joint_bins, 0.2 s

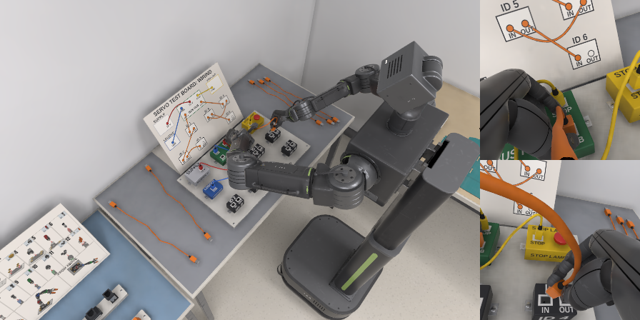R joints 52 37 -82 109 18 -72 114, 510 -69 886, 12 38 -92, 90 -42 -6, 0, tips -2 38 100, 17 42 104, 6 38 53, -8 36 47, -18 35 43. L joints 74 24 -115 75 37 -26 107, 606 46 837, -1 -45 -89, -99 -9 6, 11, tips 13 -22 104, 13 -55 105, 5 -36 60, -8 -34 53, -18 -33 48. Torso joints 789. Base. Camera -21 725 2067, 37 -40 -84, -75 -66 -2

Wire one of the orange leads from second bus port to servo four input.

128 127 128 127 128 129 128 0 128 128 128 128 128 128 128 128 128 128 128 128 128 128 128 134 135 127 137 132 126 125 66 128 128 128 128 127 128 128 128 129 128 128 129 128 128 128 128 128 128 128
